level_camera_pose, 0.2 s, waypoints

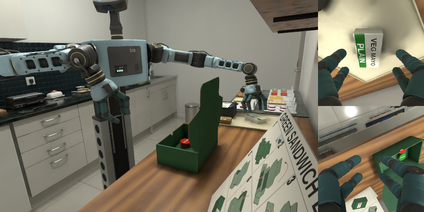R -150 195 650, 38 91 15, 68 -39 62, 32, tips 19 -24 131, 19 24 131, -19 24 131, -19 -24 131. L 507 315 1024, 7 96 -26, 96 1 29, 83, tips 19 50 131, 19 -50 131, -19 -50 131, -19 49 131. Base. Camera 1247, -2 25 97, 100 6 0
R462549413538591515568461562032t500500500i500500500m500500500r500500500 L627579506507596474596501529083t500500500i500500500m500500500r500500500 B500500500

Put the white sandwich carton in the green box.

Ri500499501m500501500 L627584505507596474596501529075t500495500i500504500m500505500r500496500
